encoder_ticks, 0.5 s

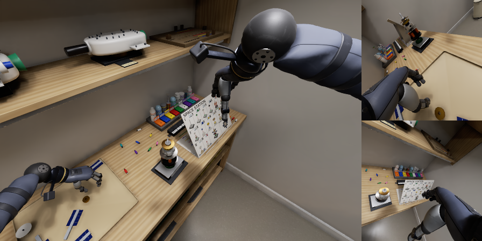R joints 106 42 -76 117 -104 97 -108, 492 -129 527, 0 0 -100, 100 0 0, 96, tips 15 -12 123, 21 106 124, 4 106 125, -13 107 122, -28 104 102. L joints 13 51 -18 74 90 -64 -69, 476 401 87, -3 -3 -100, -56 83 0, 38, tips 15 -20 125, 23 -73 125, 6 -73 126, -10 -40 66, -21 -39 59. Torso joints 876. Base. Head -2 41. Camera 135 -3 776, 76 -3 -65, -3 -100 0
3249,2528,1187,3383,862,3148,822,96,15,-12,123,21,106,124,4,106,125,-13,107,122,-28,104,102,2193,2628,1841,2890,3070,1324,1263,38,15,-20,125,23,-73,125,6,-73,126,-10,-40,66,-21,-39,59,876,0,0,2048,2026,2511

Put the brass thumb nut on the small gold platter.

3249,2529,1187,3383,862,3148,822,96,15,-12,123,21,106,124,4,106,125,-13,107,122,-28,104,102,2150,2642,1878,2823,3119,1313,1102,39,15,-20,125,23,-73,125,6,-74,126,-10,-40,66,-21,-39,59,876,0,0,2048,2026,2511
